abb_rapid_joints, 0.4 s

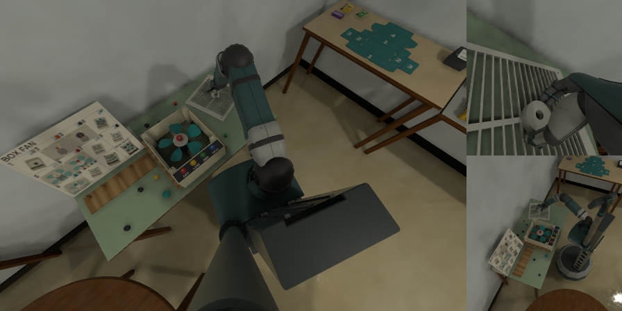R joints 3 65 80 -2 2, 732 -16 762, 1 2 -100, 100 -7 1, 60, tips 15 9 124, 24 84 125, 6 84 125. Torso joints 647. Base. Camera -8 152 1573, 34 -13 -93, -37 -93 0
MoveAbsJ [2.7,65.3,79.9,-2.5,1.8], vmax, fine, tool0;
g_MoveTo 59.7;
Set_thumb [15.1,9.3,124.4];
Set_index [23.7,83.9,125.2];
Set_middle [6.1,84.1,125.2];
Set_torso [647.5];
Set_base [0.0,0.0,0.0];

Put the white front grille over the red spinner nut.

MoveAbsJ [3.3,65.1,81.6,-4.9,16.0], vmax, fine, tool0;
g_MoveTo 59.6;
Set_thumb [15.2,9.5,124.4];
Set_index [23.8,84.6,125.0];
Set_middle [6.0,84.2,125.2];
